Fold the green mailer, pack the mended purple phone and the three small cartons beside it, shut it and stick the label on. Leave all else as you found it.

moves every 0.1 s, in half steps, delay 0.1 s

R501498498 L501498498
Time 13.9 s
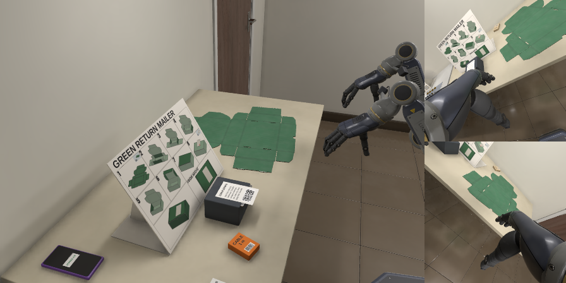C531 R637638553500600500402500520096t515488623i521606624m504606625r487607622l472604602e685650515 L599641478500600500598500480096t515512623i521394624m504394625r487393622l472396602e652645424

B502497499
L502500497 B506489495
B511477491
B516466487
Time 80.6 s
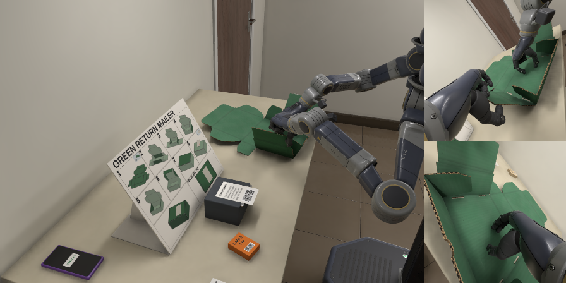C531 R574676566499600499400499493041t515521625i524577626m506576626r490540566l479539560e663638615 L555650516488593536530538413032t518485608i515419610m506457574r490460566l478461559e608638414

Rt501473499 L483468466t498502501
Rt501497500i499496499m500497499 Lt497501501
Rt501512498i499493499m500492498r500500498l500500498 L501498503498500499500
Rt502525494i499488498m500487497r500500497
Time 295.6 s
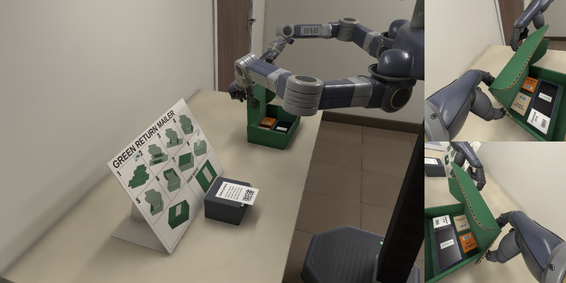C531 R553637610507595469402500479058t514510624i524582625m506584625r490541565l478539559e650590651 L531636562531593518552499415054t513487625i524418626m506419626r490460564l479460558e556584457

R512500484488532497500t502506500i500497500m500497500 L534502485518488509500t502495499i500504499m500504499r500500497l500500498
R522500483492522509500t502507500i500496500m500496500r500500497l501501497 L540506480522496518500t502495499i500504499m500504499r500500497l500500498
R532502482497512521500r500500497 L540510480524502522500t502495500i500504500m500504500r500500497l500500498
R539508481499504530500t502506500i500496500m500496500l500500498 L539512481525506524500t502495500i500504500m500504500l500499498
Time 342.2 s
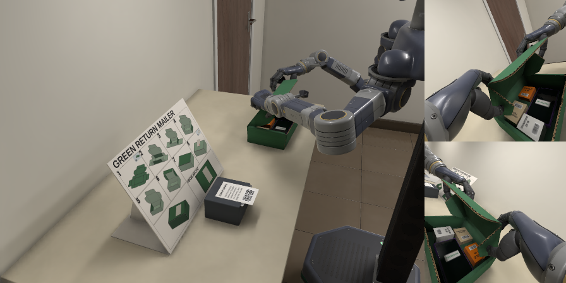C531 R568644602455582465416447484040t514520624i524577625m506572625r490540562l479539556e678656624 L546643556500583556539552424044t514482624i524423626m506424625r490460565l478461559e572604432

R516520496512478514500t501498500i500502500m500503500 L513520489502522520500t502504500i500498500m500497500l501500501
R513518501514476511500t501496500i500504500m500505500 L511518493498526520500t502504500i500498500
R511512502516476507500m500503500 L510516492496524519500
R505474508511484504500t500489500i500511500m500511501r500500502l500500501 L506510494497516512500t500501500i500499500
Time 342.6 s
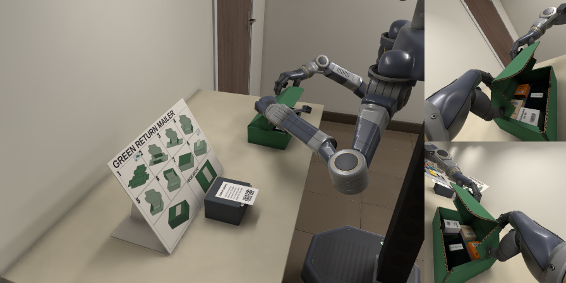C531 R572648601451580465429441463047t515517624i523581625m506576624r490540562l479539556e680659620 L549648553498580560515559421052t516487624i524420626m506420625r490460566l479461560e585631433

R499430513t500496500i501505500m500504501l500500502e482454561 Lt499499500
R499414497501506494500t500491500i500508500m500510501 Li500502500
R505422473501514487500t500497500i500499500m500503500r500500502l500500502
R505450461502520480500t501495500i500501500m500505500 Li501503500
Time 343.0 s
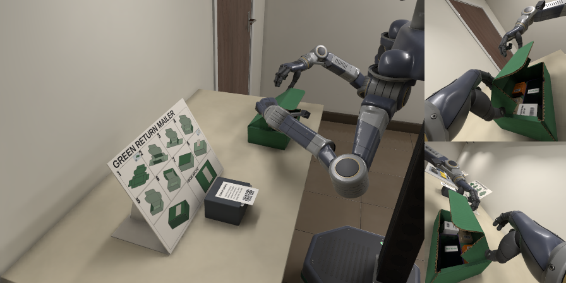C531 R572636602453582467429443459061t514510624i524588625m506583625r490540564l479539558e678651631 L549649553498581559509559420053t515487624i523418626m506420625r490460566l479461560e585632433

R500476461503524476500i500499500
R496488463504526474500l500501501 Li501504500
R496492463504526474500t500500501i500499500 L503500499
R496494463503528476500t500501500 Li500504499
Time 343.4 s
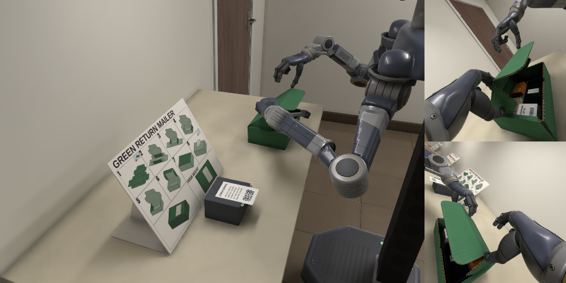C531 R572629593465591477413460472069t514504624i524589625m506588625r490540566l478539559e667637642 L549649553498581559509559420052t515487624i524419626m506420625r490460566l479461560e585632433

R496494463504528474500
R496492463502528473500t500506500i500497500m500497500r500501499l501500499
R495494465502528473500t500501500i500499500m500499500r500501500l501500500 Li500504500
R495494465504526474500
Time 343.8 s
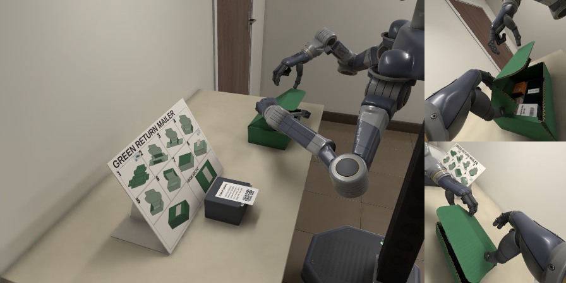C531 R571629586478596484404476489066t515507624i524587625m506588625r490540566l479539559e654627645 L549649553498581559509559420052t515487624i524419625m506420625r490460566l479461560e585632433

R495492465504526474500
R497494466504528474500e417438476
R497498466504526474500m500499500e423444468
R496514467504524477500e438464468
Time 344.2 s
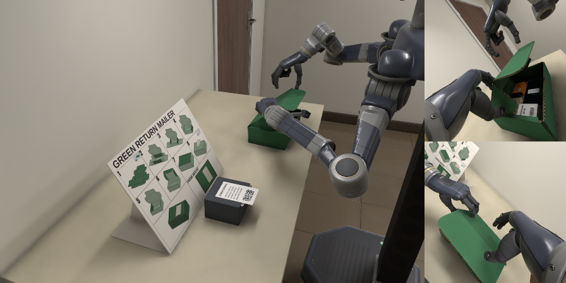C531 R570628578497599490401498512065t515507624i524587625m506587625r490541566l479539559e631611641 L549649553498581559509559420052t515487624i524419625m506420625r490460566l479461560e585632433

R499528471502520480500 Li500505500
R500522484501512487500t500501500
R503508495500504496500
Li500505500
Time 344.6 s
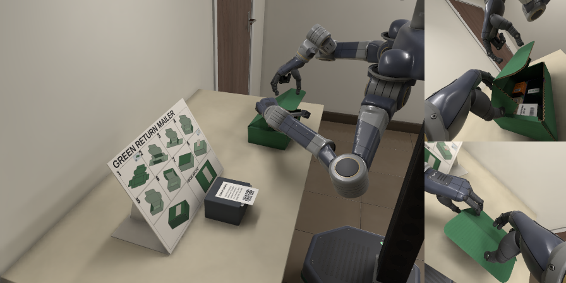C531 R570632573509599491403511524064t515507624i524587625m506586625r490541566l479539559e624609636 L549649553498581559509559420052t515487624i524419625m506420625r490460566l479461560e585632433

hold
R502500501t500503500i500497500m500497500 Li500505500
R505506496502498497500t501508500i500495500m500496500
R508514491501498494500t500502500i500497500m500498500
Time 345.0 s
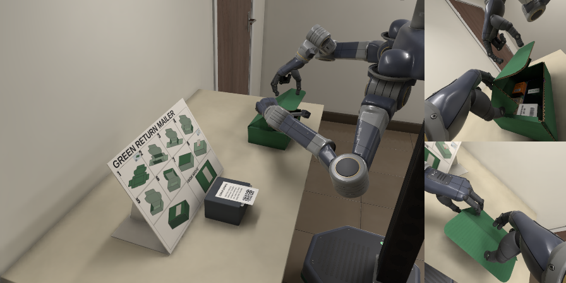C531 R570632573509599491403511524061t515509624i524585625m506585625r490541566l479539559e624609636 L549649553498581559509559420052t515487624i524420625m506420625r490460566l479461560e585632433

R507520492t500505500i500497500m500497500 Li500505500
R507522497t500499500i500499500m500499500
R504520500504500509500
R502520501506500517500
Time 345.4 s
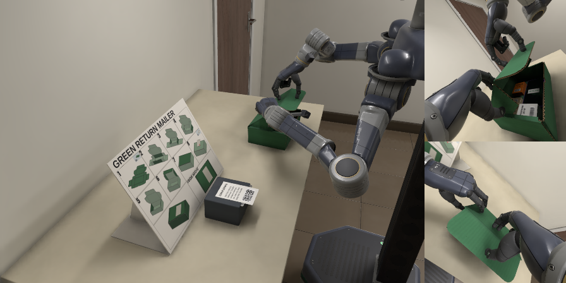C531 R571636572511599491404513523054t515513624i524582625m506582625r490541566l479539559e624611635 L549649553498581559509559420052t515487624i524420626m506420625r490460566l479461560e585632433

R498520503506500522500
R495520504505500524500
R498512503502500515500t499501500
Li499503499
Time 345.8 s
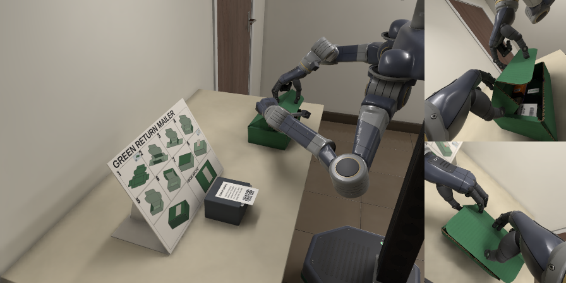C531 R569641573495600496403496523057t516510624i524582625m506582625r490541566l479539559e628616637 L550649553498581559509559420051t515487624i524422626m506420625r490460566l479461560e585632433

Rt499502500 Li499502499
hold
R500502500501500503500t499501500i500497500m500497500 Li500501500
R501508503503500514500t500508500i500496500e510502506 Li500500501
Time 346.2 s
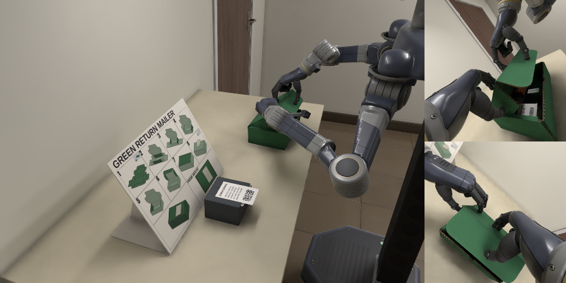C531 R569641573494600496403495523057t515510624i524581625m506582625r490541566l479539559e628616637 L549649553498581559509559420050t515487624i523422625m506420625r490460566l479461560e585632433

R502514504506500525500r500500498l500500499e521510512
R501514505508500530500t500509500i500497500m500498500l500500498e525518513 Li500499500
R498512508507500532500t500508499i500497500m500497499e528520512
R497508505504500521500i500497500r499500499 Li500498500
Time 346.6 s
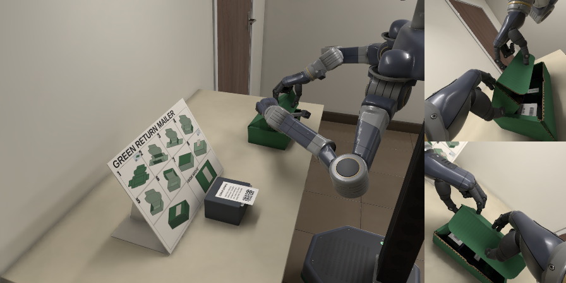C531 R568644574473596501406474522047t516515624i524578625m506578625r491540564l479540558e633619640 L550649553498581559509559420051t515487624i523421625m506420625r490460566l479461560e585632433

Rt500506500i500496500m500497500l500500499
Rt500505500i499495500
Rm500498500
hold
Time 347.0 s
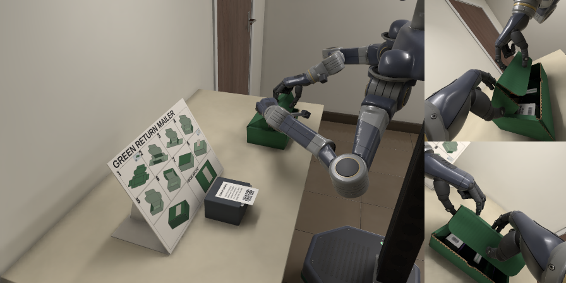C531 R568644574470595502407471522045t515517624i523577626m506576625r490540563l479540557e634619640 L549649553498581559509559420052t515487624i523420626m506420625r490460566l479461560e585632433

R502502501i500497500 Lt500501500i500499500m500498500
R501510503501498503500t500502500i500499500m500499500 L502496497491504504500
R499516502500496507500t500499500i500501500m500501500 L504494493479508508500t500502500i500498500m500498500
R499514502t500501500i500501500m500501500 L504494493473510510500e452420495
R502508501501500503500t500501500 L502494492473510510500m500499500e458428500
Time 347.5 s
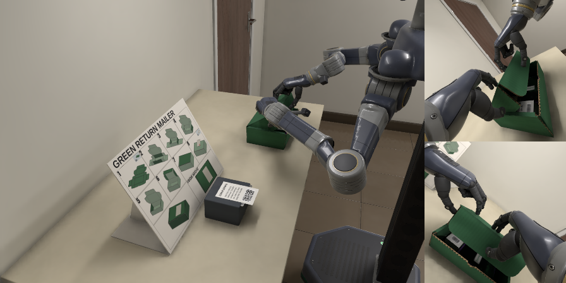C531 R567645574468595502407468521046t515515625i523577626m506576625r490540563l479540557e636620641 L550649552497585553505553415054t515488624i523419626m506418625r490460566l479461560e581626432

R502512501502500504500i500499500 L505502491486508508500e483468501
R504518500503500507500t500501500 L509510493500506504500e504508500
R505518499502500508500 L509512496503506502500e512524500
R505516499500500507500t500503500 L508510498503506502500
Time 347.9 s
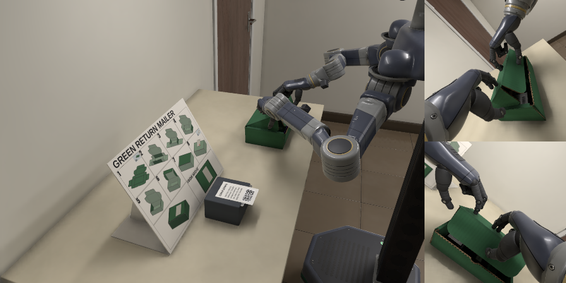C531 R568649574464593503409464520049t515513625i523578626m506577625r490540563l479540557e638623641 L550650550495590544496543410056t515489624i523418626m506418625r490460566l479461560e577620432

R504510500500500504500
R503506499
Rt500505499i500498499r500500502l500499502
R500502500t501509499i500496499m500497500r500500501l500500501
